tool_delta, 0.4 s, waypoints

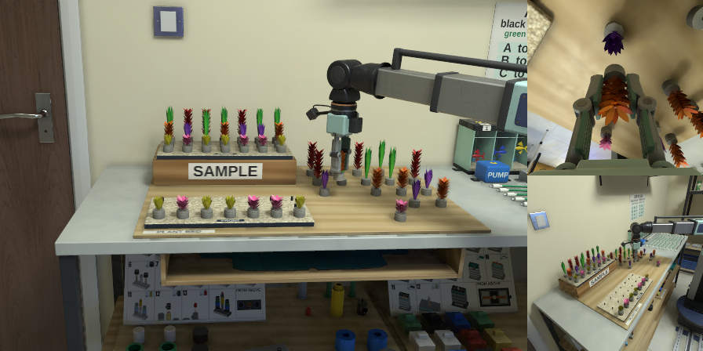R 203 346 1258, 1 100 0, 63 -1 78, 26. Base. Camera 445, 1 29 96, 100 -3 0

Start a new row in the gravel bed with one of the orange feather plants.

R551349473500500500494 B500500500
